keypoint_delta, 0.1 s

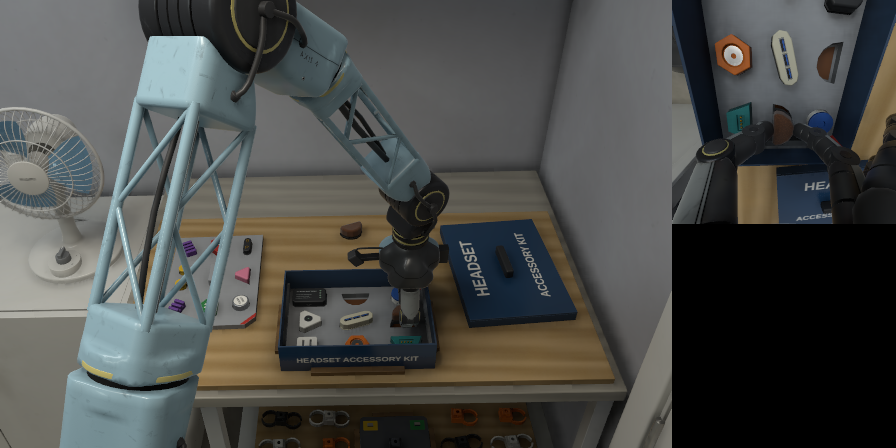R 100 871 843, 0 100 9, -1 -9 100, 24, tips 0 -26 177, 30 126 155, 0 22 179, -30 126 156. Base. Camera 943, -2 63 78, 100 3 0

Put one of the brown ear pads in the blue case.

R500510500500499515500502486t500507498i500500500m500489496r500502498 B500500500
